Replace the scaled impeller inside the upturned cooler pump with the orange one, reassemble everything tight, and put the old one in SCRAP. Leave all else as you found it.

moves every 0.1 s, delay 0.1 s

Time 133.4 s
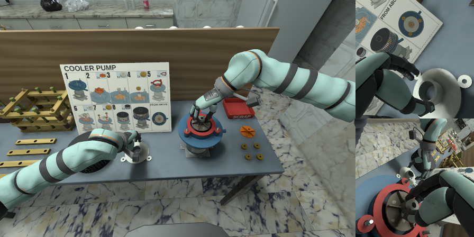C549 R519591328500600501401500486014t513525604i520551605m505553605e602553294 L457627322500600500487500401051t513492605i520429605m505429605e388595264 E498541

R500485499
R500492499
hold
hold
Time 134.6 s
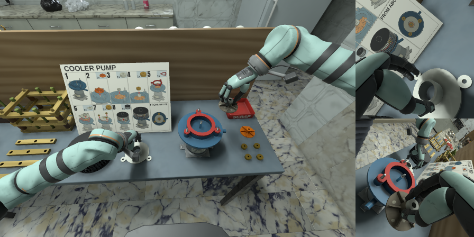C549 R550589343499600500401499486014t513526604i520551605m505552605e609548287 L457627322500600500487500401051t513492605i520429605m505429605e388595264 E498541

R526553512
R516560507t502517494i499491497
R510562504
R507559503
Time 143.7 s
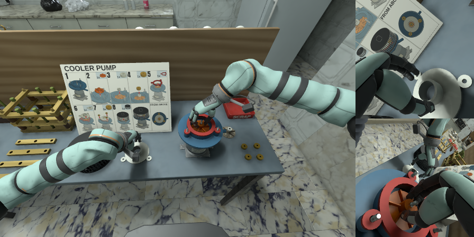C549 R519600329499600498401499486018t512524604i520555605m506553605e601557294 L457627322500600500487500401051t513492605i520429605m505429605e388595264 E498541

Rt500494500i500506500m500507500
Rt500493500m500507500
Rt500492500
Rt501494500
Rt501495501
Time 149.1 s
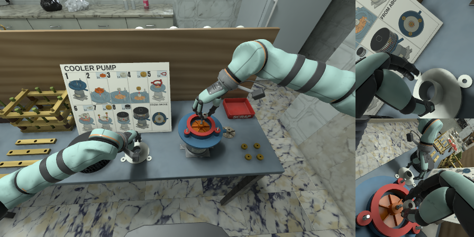C549 R519590328501600500401501486012t513526604i521551606m505552604e602552294 L457627322500600500487500401051t513492605i520429605m505429605e388595264 E498541

R500503499
hold
hold
hold
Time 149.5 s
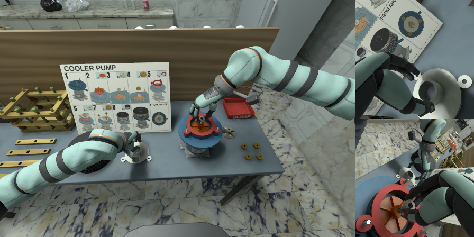C549 R519592328501600500401501486012t513526604i521551606m505552604e602553294 L457627321500600500487500401051t513492605i520429605m505429605e388595264 E498541

hold
hold
R501499499
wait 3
R500499499499500501500
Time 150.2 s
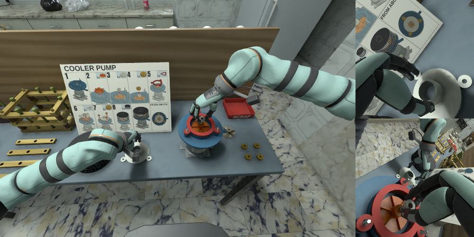C549 R519592329500600500401501486012t513526604i521551606m505552604e602553294 L457627321500600500487500401051t513492605i520429605m505429605e388595264 E498541

R501501499498500501500
R501503499
R500504499
R500506499
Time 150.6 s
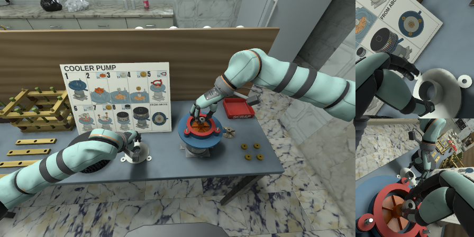C549 R519594329500600498401499486012t513526604i521551606m505552604e602554294 L457627321500600500487500401051t513492605i520429605m505429605e388595264 E498541

R500509499
R500508499
R500505499
R500502499
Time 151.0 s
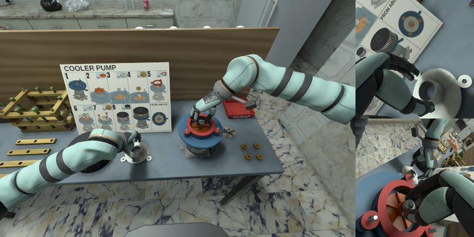C549 R519597329500600498401499486012t513526604i521551606m505552604e602556294 L457627321500600500487500401051t513492605i520429605m505429605e388595264 E498541

hold
hold
Rt501508498i498495498m501497499
Rt500503500i499498500m500499500
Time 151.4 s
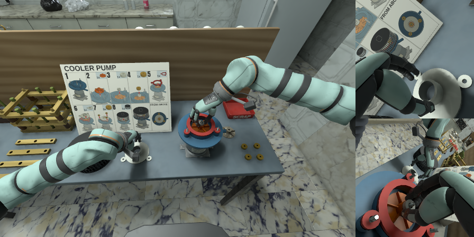C549 R519597329500600498401499486013t513526604i520551606m505552604e602556294 L457627322500600500487500401051t513492605i520429605m505429605e388595264 E498541

Rt500499500i500501500m500501500
Rt500499500i501501500m499501500
Rt500499500i501502500m500502500
Rt500498500i500503500m500503500
Rt500494500i500508500m500506500
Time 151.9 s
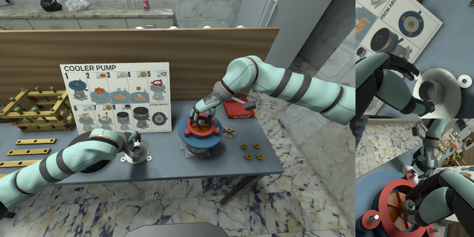C549 R519597329500600498401499486017t513524605i521553606m505554605e602556294 L457627322500600500487500401051t513492605i520429605m505429605e388595264 E498541

Rt500495499m500505500
Rt500497500i499505500
Rt500499500
Rm501501500
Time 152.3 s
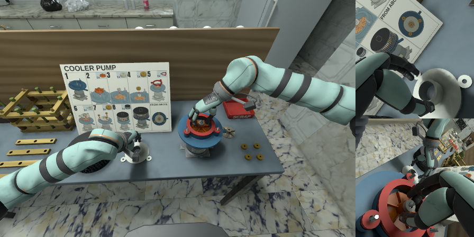C549 R519597329500600498401499486028t513519605i520560606m505560605e602556294 L457627321500600500487500401051t513492605i520429605m505429605e388595264 E498541

Ri500500499
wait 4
R500497498
R500489498500497500500
R504480499500492500500t500497500i500503501m500503501
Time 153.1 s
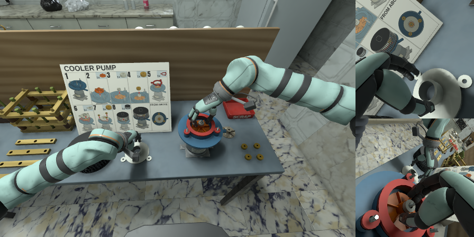C549 R519597328500600498401499485028t513519605i520560605m506560605e601555294 L457627321500600500487500401051t513492605i520429605m505429605e388595264 E498541

R519477499500480500500
R537478498501468500500t500497500i500502500m500502500
R551486497501461501500
R558496497500457500500
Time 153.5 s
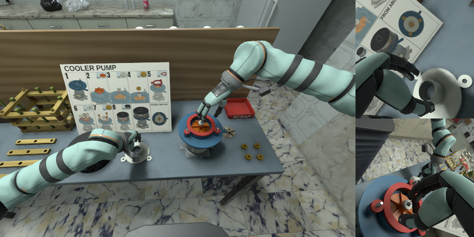C549 R531588328500600500413500451033t512517605i520562605m506562605e603548293 L457627321500600500486500401051t513492605i520429605m505429605e388595264 E498541

R560504498500456500500
R558511498500457499500
R550525497500457499500
R541539498500457499500
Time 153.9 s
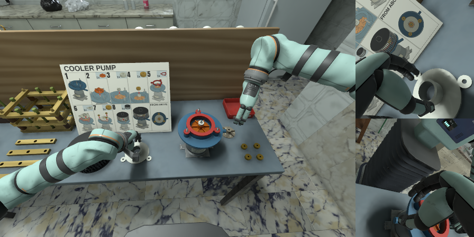C549 R556592328499600500461499408034t512516605i520563605m506562605e603541292 L457627321500600500487500401051t513492605i520429605m505429605e388595264 E498541

R529550499501456499500
R519556498501456498500
R513555498501459498500
R510550499501463499500
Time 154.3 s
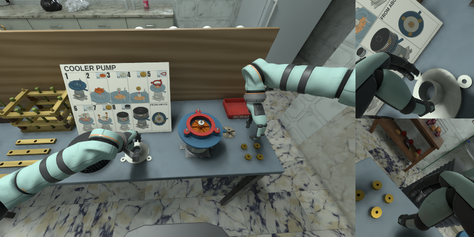C549 R568615327499600499526500403034t512516605i520563605m506562605e598545296 L457627321500600500487500401051t513492605i520429605m505429605e388595264 E498541

R506537498501472500500
R503523498501483500500
R501511499501492499500
R500502499
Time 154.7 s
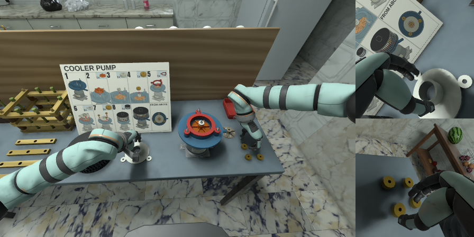C549 R570629327500600499558500418034t512516605i520563605m506562605e595549298 L457627321500600500487500401051t513492605i520429605m505429605e388595264 E498541

hold
hold
R500504499
R500509498
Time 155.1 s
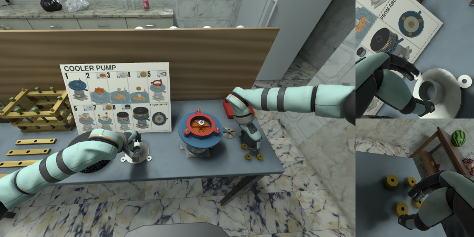C549 R570630327500600500559500419034t512516605i520563605m506562605e595550298 L457627321500600500487500401051t513492605i520429605m505429605e388595264 E498541

R500509498
R500507499t500504500i500498500m500498500
R500506499t500506500i500492500m500495500
R500505499i500491500
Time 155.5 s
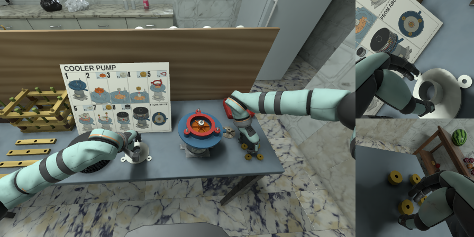C549 R570634327500600500559500419031t513518605i520562605m506561605e594553299 L457627321500600500487500401051t513492605i520429605m505429605e388595264 E498541

Rt500505500i500496500m500495500
Rt500504500i500496500m500495500
Rt500500499i500499500m500498500
Rt501505498i499497499m500499499
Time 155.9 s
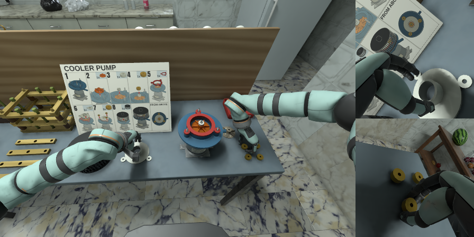C549 R570636327500600500559500419020t513522605i520555605m506556605e594553299 L457627321500600500487500401051t513492605i520429605m505429605e388595264 E498541

Rt501510497i499496498m500497498
Rt501514496i499494498m499496498
Rt501512497
Rm500495498
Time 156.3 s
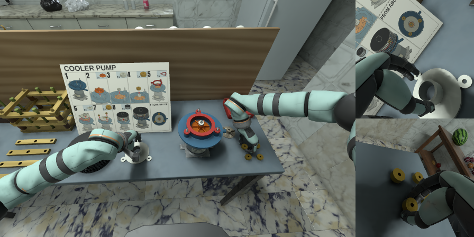C549 R570636327500600500559500419018t513525603i520554605m505555604e594553299 L457627321500600500487500401051t513492605i520429605m505429605e388595264 E498541

R500497499500498500500t501512497i499493498
R499489499500491500500m500494498
R497478499501482500500t501513496i499492498
R491467499501468500500
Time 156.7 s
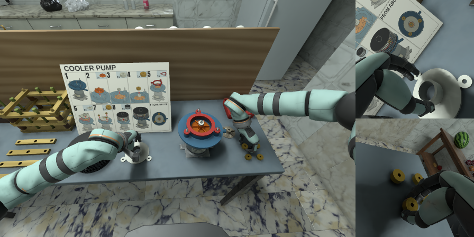C549 R570633327500600500566500425017t513525604i520554605m505555604e594549299 L457627321500600500487500401051t513492605i520429605m505429605e388595264 E498541

R483459499500456500500t502515496i499491498m500493498
R480456499500451500500t502516495m500492497
R479457499500449499500t502517495i498491497
R479459499500449499500
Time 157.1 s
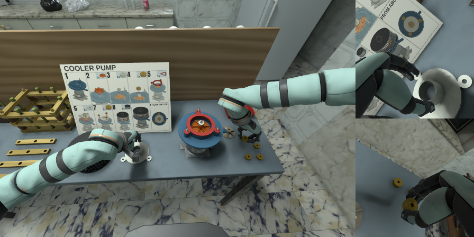C549 R561613327500600501600501493017t512525604i520553605m506555604e592530298 L457627321500600500487500401051t513492605i520429605m505429605e388595264 E498541

R480459499499449499500i498491497
R480459499499449500500
R478461499500449500500
R472465499500449500500
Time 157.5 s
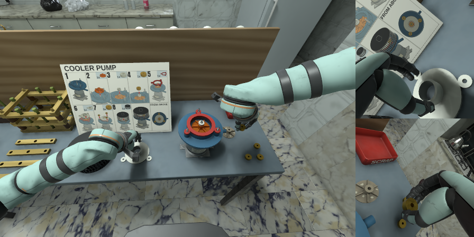C549 R553598327500600500581500559017t512525604i520553605m506555604e595515289 L457627322500600500486500401051t513492605i520429605m505429605e388595264 E498541

R466470500500449500500
R458479500500449500500
R452488500500450500500
R450495501500450501500
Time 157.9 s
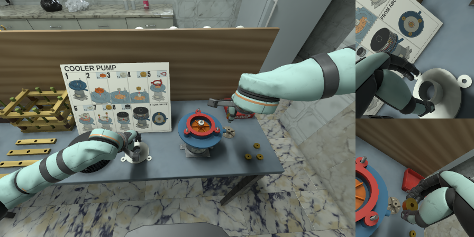C549 R536587328501600501515499599017t512525604i520553605m506555604e598512286 L457627322500600500487500401051t513492605i520429605m505429605e388595264 E498541

R454501501499453501500
R470508500499465501500
R487512499500478502500
R496509499500489502500
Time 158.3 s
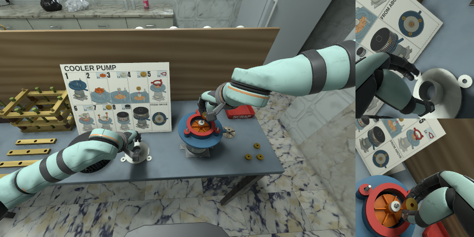C549 R520589328501600501455500589017t512525604i520553605m506555604e597516288 L457627322500600500486500401051t513492605i520429605m505429605e388595264 E498541

hold
hold
hold
R499500500
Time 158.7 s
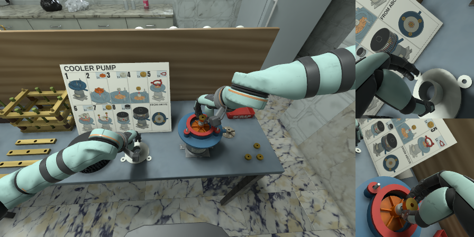C549 R519591328500600501449499586017t512525604i520553605m506555604e598517289 L457627322500600500487500401051t513492605i520429605m505429605e388595264 E498541

R499501501
R499502500
R500503499
R500503499
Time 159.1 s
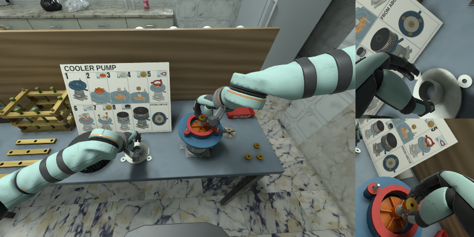C549 R519592328500600501450499586017t512525604i520553605m506555604e597518290 L457627322500600500487500401051t513492605i520429605m505429605e388595264 E498541

R500502499
R500501499
hold
hold
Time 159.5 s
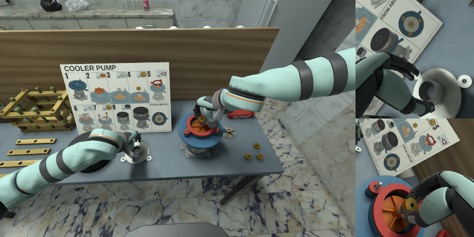C549 R519593328500600501450499586017t512525604i520553605m506555604e597519290 L457627322500600500487500401051t513492605i520429605m505429605e388595264 E498541

hold
R500500499t503525490i498487495m499488495
R500502499500502500500t504527489i498485495m499487495
R500501499500511500500t504528488
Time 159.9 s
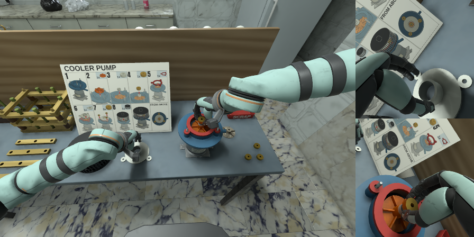C549 R519594328500600500451499587016t512525604i520552605m505554604e597519291 L457627322500600500487500401051t513492605i520429605m505429605e388595264 E498541

R500499499500523500500
R500500499500538500500t504525489i498488495m499488495
R500500500500549500500t503522492i498489496m499489496
R500499500500554500500t503519493i498490497m500491497
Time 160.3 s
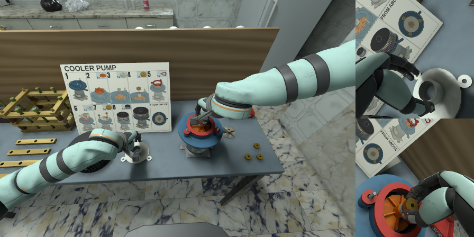C549 R519594329499600500502500600015t512525604i521552605m505554605e586518296 L457627322500600500487500401051t513492605i520429605m505429605e388595264 E498541

R501499499500554500500t503518494i498492497m500492497
R501500499500554500500t503516495i498493498m500493498
R501500499499555500500t502513496i498493498m500494498
R501499499499554500500t502512496i499494498
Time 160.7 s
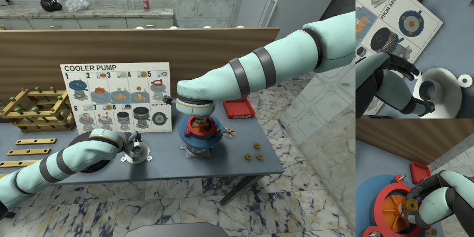C549 R519594329499600501576500565017t512525604i520553605m505555605e567517302 L457627322500600500487500401051t513492605i520429605m505429605e389595264 E498541

R501500499500554500500t502512497
R501500499500554500500t502514496i499493498
R501499499499554500500t503518494i498491497m499492497
R500499499499554500500t503519494m499491497
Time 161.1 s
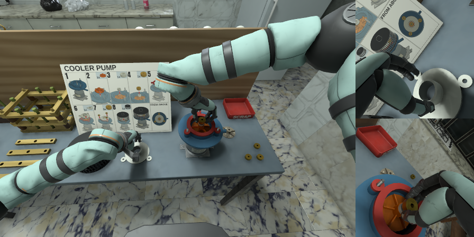C549 R519594329500600501599500487017t512524604i521553605m506555605e558523305 L457627321500600500487500401051t513492605i520429605m505429605e389595264 E498541

R500500499500553500500e501525507
R500499499500553501500t502518494i498490497
R501499498500554501500
R501500498500554501500t501515495i498490497
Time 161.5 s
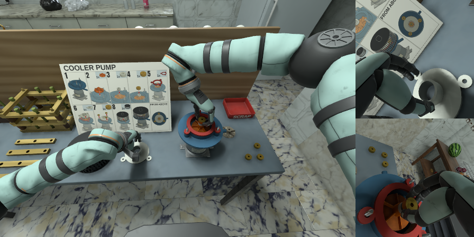C549 R519594328500600500557500418016t513525604i521553605m505555605e562534307 L457627321500600500487500401051t513492605i520429605m505429605e388595263 E498541

R500500499500553501500t501515495i498491497m500493497
R500499499500554501500t500514496i498492497e534541497
R500500499500554501500t500513496m500494497
R500500499500554500500m500494498
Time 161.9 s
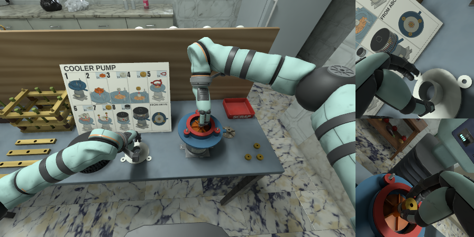C549 R519594329500600500479500402017t513524604i521553605m505554605e576551306 L457627322500600500486500401051t513492605i520429605m505429605e388595264 E498541

R499499499500554500500t500515496
R499499500501555501500t501518494i498491497m500493497
R500499500501555501500t502519493m499492497e531539478
R500499500500555501500t501519494
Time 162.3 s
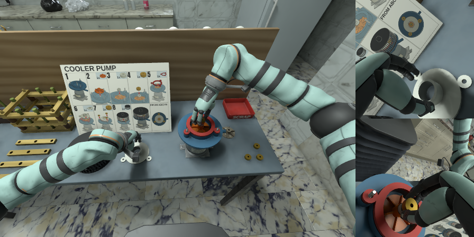C549 R519594329500600500413501451016t513524604i520552605m506554605e592568298 L457627322500600500486500401051t513492605i520429605m505429605e388595264 E498541

R499499500500554501500t501518494
R499499500500554500500
R500499500500552500500e511517485
R500499500501543501500
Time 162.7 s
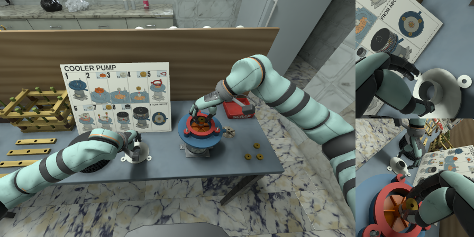C549 R519594329501600500404500530016t513525604i520553605m505554605e600577290 L457627322500600500486500401051t513492605i520429605m505429605e388595264 E498541

R500499501501529501500t501513496i499493498m500494498
R500499501500505500500t500505499i500498499m500498499
R500499500500481500500t499500500i500501500m500501500
R500499500500462499500t499499500i500502500m500502500
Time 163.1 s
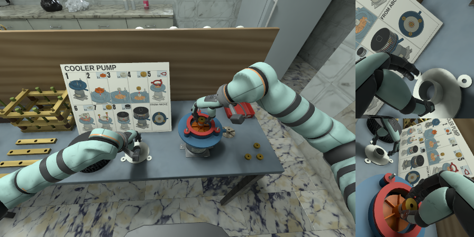C549 R519594329500600501409499540018t514523605i521554605m505554605e600578289 L457627322500600500487500401051t513492605i520429605m505429605e388595264 E498541

R500499500500450499500t499499500i500502500m500502500
R500499500500446500500t499498500i500502500m500503500
R499498499500445500500t500495500i499505500m500505500
R499497498500446500500i499505500
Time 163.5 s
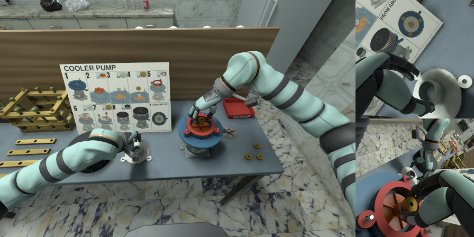C549 R519594329500600501407500463024t513521605i521557605m505558605e594569296 L457627321500600500487500401051t513492605i520429605m505429605e388595264 E498541

R500497498500446500500
R500498499501446500500
R500498499501446500500
R500498499501445499500
